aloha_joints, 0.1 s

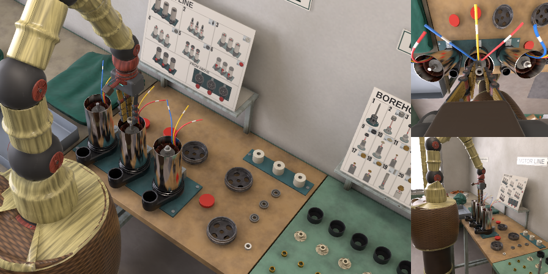R joints -12 1 39 110 0 29 12, 446 89 268, 0 0 -100, 0 -100 0, 20. Torso joints 387. Base. Camera -481 -851 1594, 56 39 -73, 60 -80 4
[-0.211, 0.023, 0.675, 1.927, -0.008, 0.513, 0.214, 0.15, 0.387, 0.000, 0.000, 0.000]

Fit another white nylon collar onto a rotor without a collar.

[-0.209, 0.029, 0.678, 1.922, -0.008, 0.509, 0.211, 0.11, 0.387, 0.000, 0.000, 0.000]
